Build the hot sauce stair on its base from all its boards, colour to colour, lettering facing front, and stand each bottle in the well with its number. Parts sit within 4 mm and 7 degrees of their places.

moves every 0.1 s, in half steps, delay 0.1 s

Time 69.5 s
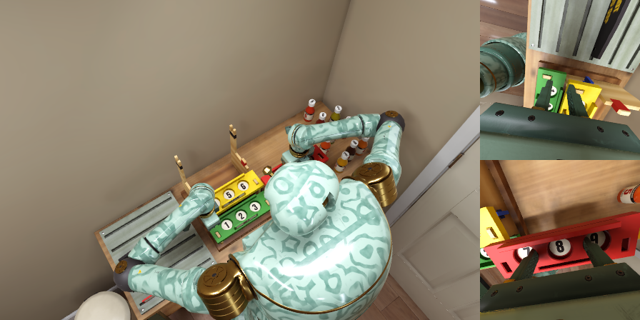C561 R542813419500600500582500557084e611758431 L465819362500600501444499583029e420769302

R400474491 L435528425
R399476489 L435528425
R402478491 L435526425
R401482489 L435526425
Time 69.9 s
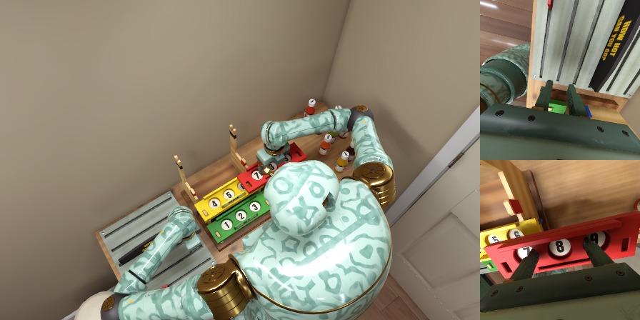C561 R520808417500600500582500557084e588758435 L451825346500600501444500583029e418763278

R399486489 L437528425498498501503
R399490489e403502482 L437528425
R399494487 L439528424500500500500
R402500486 L441526425
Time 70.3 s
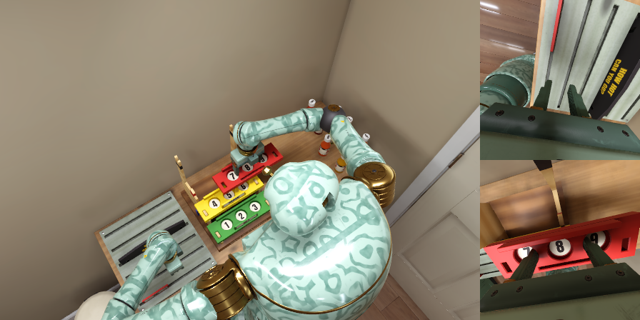C561 R498805415500600499582500557084e565757432 L436831329500600500443500582032e419750262

R407504487 L444524429
R420504490 L453520439
R440502492 L463516452
R468500497 L482508472
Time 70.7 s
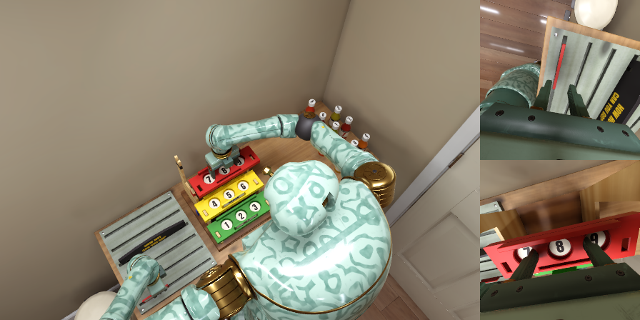C561 R479806412500600500582500557084e549756424 L425837315500600500444500583032e421740255

R491500498
R501500502
hold
L500500500
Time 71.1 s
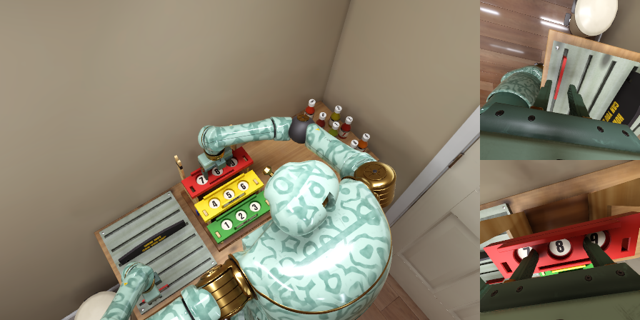C561 R476806412500600500582501557084e548756424 L423837312500600500443500582032e421739254

hold
hold
R497500505
R495504510500498500500
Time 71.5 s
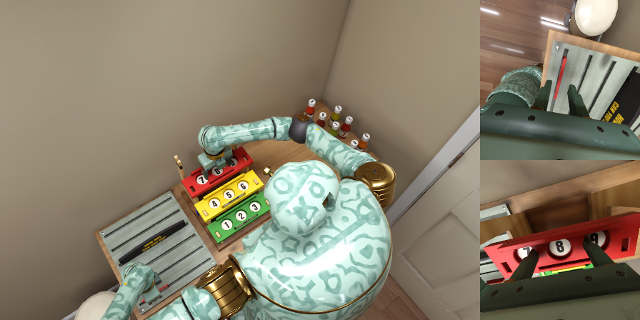C561 R476806412500600500582501557084e548756424 L423837312500600500443500582032e421739254

R494506508
R497508505501500502500
R500512500
R502516499
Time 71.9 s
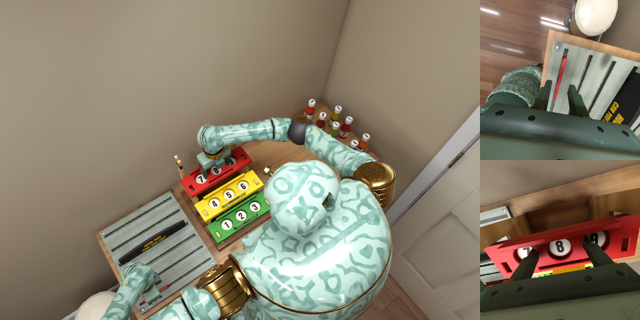C561 R475809414499600500582501557084e547758423 L423837312500600500443500582032e421739254

R500520500e500520492
R500522500
R502522499
R502520499
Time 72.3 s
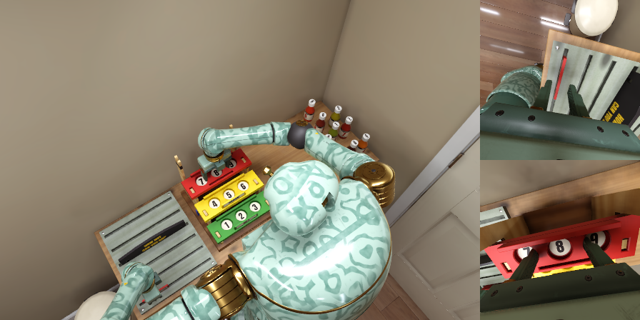C561 R475814414499600500582501557084e548762421 L423837312500600500443500582032e421739254

R501510498
R499504498
hold
hold
L502522499
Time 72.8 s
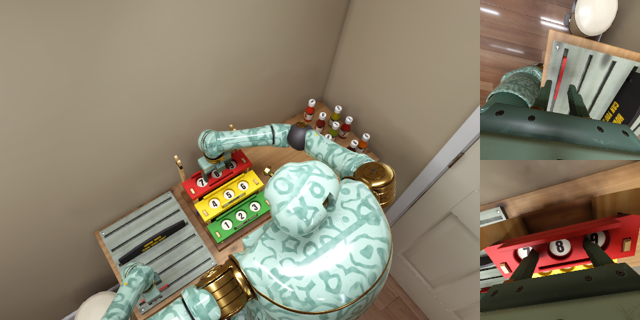C561 R475815414499600500582500557084e547762421 L423837312500600500443500582032e421739254

L504542499
L502546499
L500538500
L502522499
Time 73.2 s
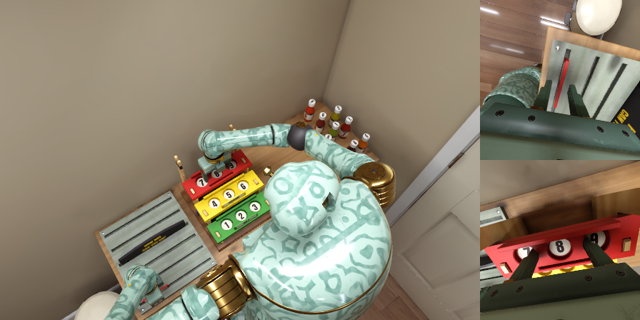C561 R475815414499600500582500557084e547762421 L423847312500600500443500582032e421746256

L502506499
L500498500500498500500
R499504498500498500520 L500498500500498500468
L498500501500500500500
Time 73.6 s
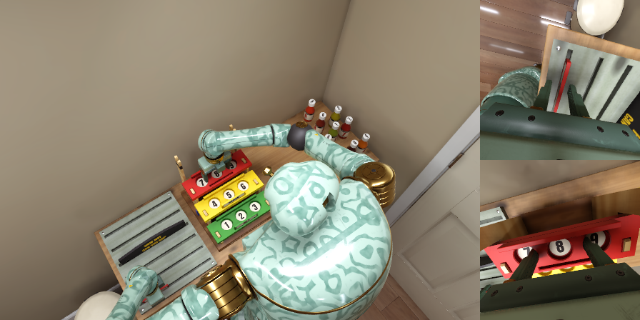C561 R475815414500600501582500558100e547762421 L424847312500600500443500582032e421746256

R502506499
hold
R502500499 L502494499
R502472499 L502474501
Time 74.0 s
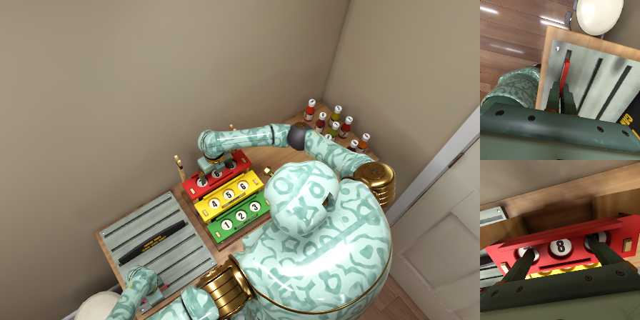C561 R475815413499600500582500558104e547762421 L423847312500600500443500582005e421746256

R505436503498500501497 L504452507
R521416508498498501500 L518442528
R540418516500496500496 L534440553
R564444527499492498500 L543446571
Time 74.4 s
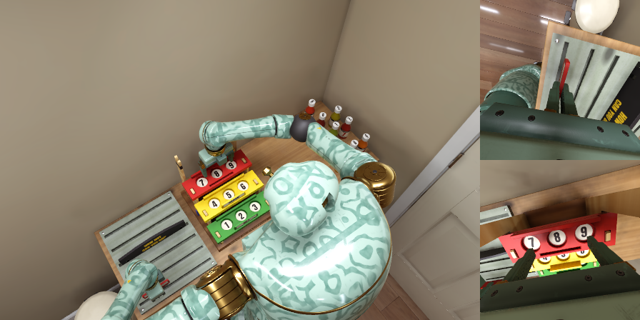C561 R479799415499600500581501559097e551753427 L427836318500600500443500582005e420744257

R586472538497488497496 L547454578
R597496541495486497500e591508534 L550460579
R600510542497484497496e595518525 L550462581
R598516543497484497500e595516519 L548466582
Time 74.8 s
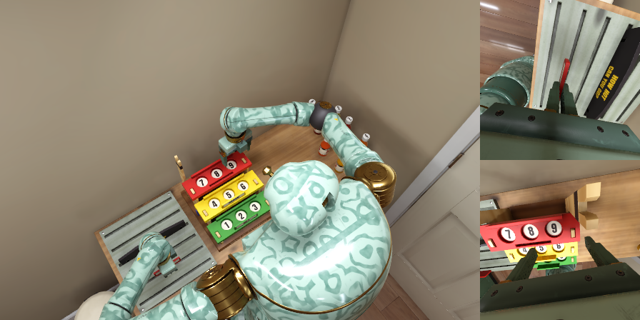C561 R499797424500600499574501567089e570753435 L438826336500600500443500582005e418755268

R596516543497486497496e593516511 L548468582
R596518545497486497500 L548468582
R597518547497486497496 L549468584
R597516547497486497500 L551468583
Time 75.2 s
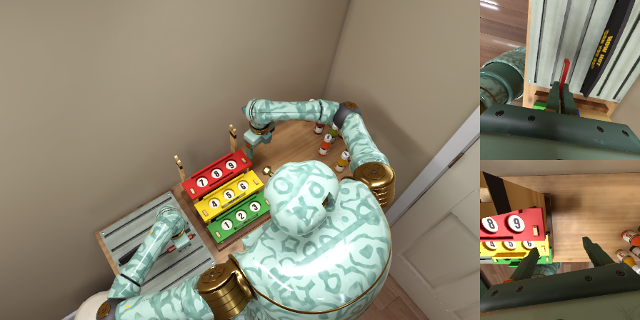C561 R520800434502600497567501575081e590755436 L449819354500600500443500582005e418765289

R595516548499486496496 L549468584
R593516548499486496500 L549470584
R592516546497486497496e576504480 L549472584
R593516548499486496500 L549472584
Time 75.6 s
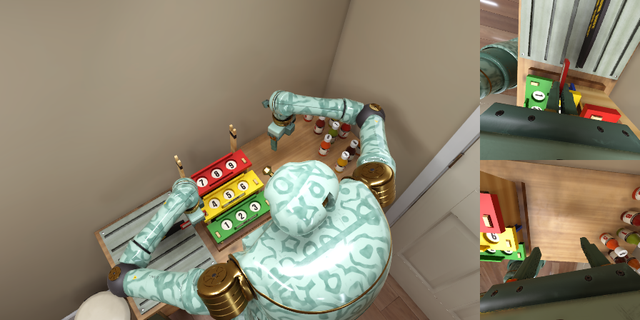C561 R540804445504600495558501581073e609756433 L459813373500600500443501582005e421765312

R593516548499486498496 L549470584
R591514549499484498500 L549470584
R591514549499484496496 L549472584502502499500
R592516551499486496500 L548474582
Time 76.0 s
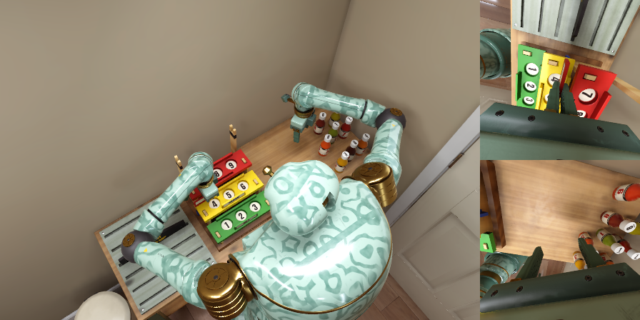C561 R560807456507600495548501588065e623754428 L470807392500600499443501582005e429761334

R592516551499486498496 L545478577e552490572
R592514551499486498500 L538490566
R591514549499486496496 L529502550
R591514549499486496500 L516506527
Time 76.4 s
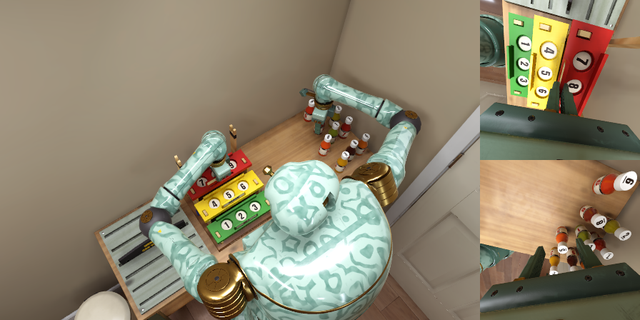C561 R581811467509599494539502592057e631751424 L479804406500600499443501582005e439760347

R589514549501486498496
R589514547501486498500
R584514547499486498500
R572512540499488498500
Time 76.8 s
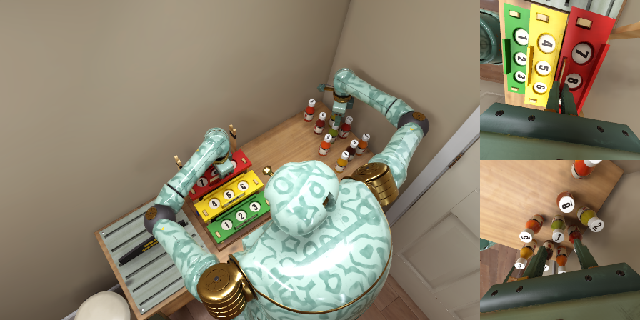C561 R600814478511599495529502596053e635750422 L479805407501600500443500582005e440760347

R554510530501490498500
R530504516
hold
R500498500
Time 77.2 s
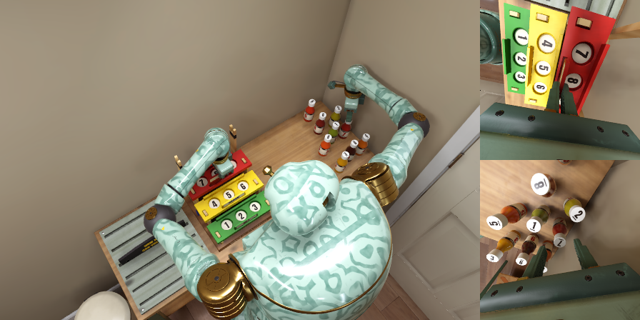C561 R608816482512599496524501597053e635750421 L479805407501600500443500582005e440760347

hold
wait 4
R498498499
hold
hold
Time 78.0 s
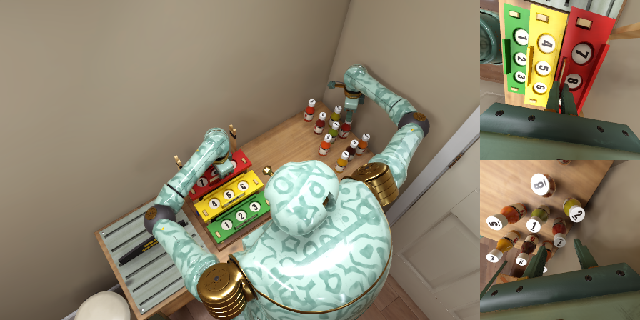C561 R607816482512599496524501597053e635750421 L479805407501600500443500582005e440760347

hold
L502508499
L504516501501498502500
L502520499
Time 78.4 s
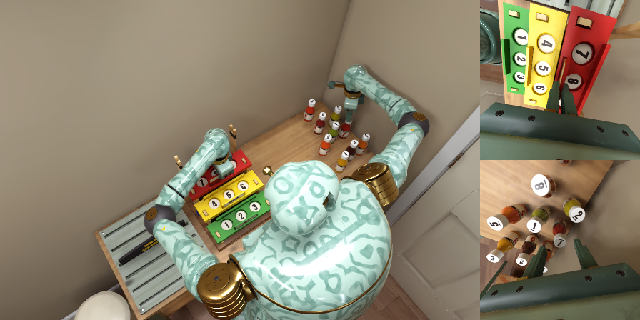C561 R607816482512599496524501597053e635750421 L480807407500600500443500582005e441761347

L502520499500500500500
L502520499
L499522498
L498514501
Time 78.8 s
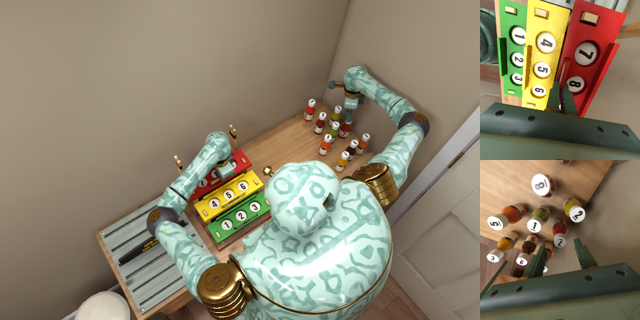C561 R607816482512599496524501597053e635750421 L480811407500600500443500582005e442764346

L500504500
hold
R500500500
L499504498500500500521
hold
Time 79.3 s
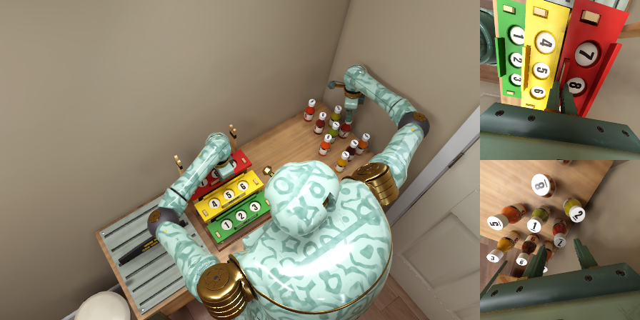C561 R608816482512599496524501597053e635750421 L480811407500600500443500582005e442764346

hold
L500498500
L500492500
L499466498
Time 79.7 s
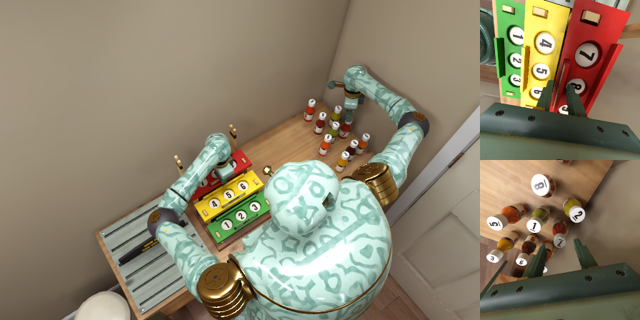C561 R608816482512599496524501597053e635750421 L480812407500600500443500582026e442764346

L492442494
L465452473e463474479
L438478449500500500503e446492449
L422502439e443506431
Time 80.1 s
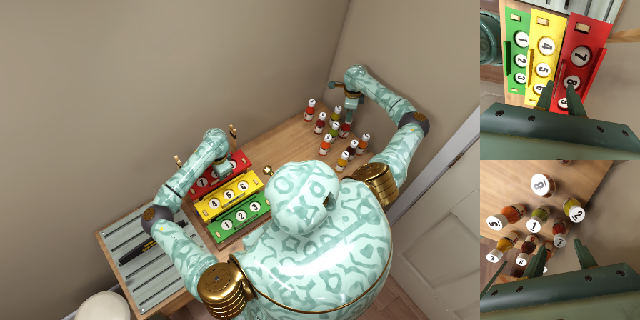C561 R608816482512599496524501597053e635750421 L475803403500600500443499582026e434759342

L420518438e449516423
L420528438e456520419
L422530439e464520419
L424532439e470518417
